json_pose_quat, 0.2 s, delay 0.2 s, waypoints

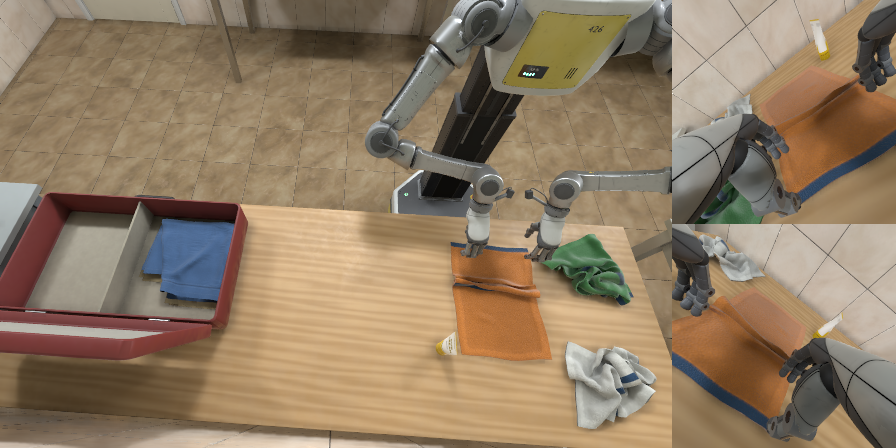R 484 -121 85, -7 0 -100, 100 -1 -7, 59, tips 12 13 134, 25 88 136, 6 88 135, -11 89 132. L 485 74 85, -7 0 -100, -100 1 7, 59, tips 12 -13 134, 25 -88 136, 6 -88 135, -11 -89 131. Base. Camera 969 -557 1117, -45 -2 -89, -6 100 1
{"right": {"position": [0.484, -0.121, 0.085], "rotation": [0.027, -0.711, -0.702, 0.026], "gripper": 0.059, "thumb": [0.012, 0.013, 0.134], "index": [0.025, 0.088, 0.136], "middle": [0.006, 0.088, 0.135], "ring": [-0.011, 0.089, 0.132]}, "left": {"position": [0.485, 0.074, 0.085], "rotation": [0.026, 0.702, -0.711, -0.025], "gripper": 0.059, "thumb": [0.012, -0.013, 0.134], "index": [0.025, -0.088, 0.136], "middle": [0.006, -0.088, 0.135], "ring": [-0.011, -0.089, 0.131]}, "base": [0.000, 0.000, 0.000]}

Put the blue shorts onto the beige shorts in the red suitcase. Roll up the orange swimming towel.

{"right": {"position": [0.472, -0.122, 0.083], "rotation": [-0.052, -0.710, -0.700, -0.050], "index": [0.025, 0.089, 0.136], "middle": [0.006, 0.089, 0.135]}, "left": {"position": [0.473, 0.075, 0.083], "rotation": [-0.050, 0.701, -0.709, 0.051], "gripper": 0.060}}
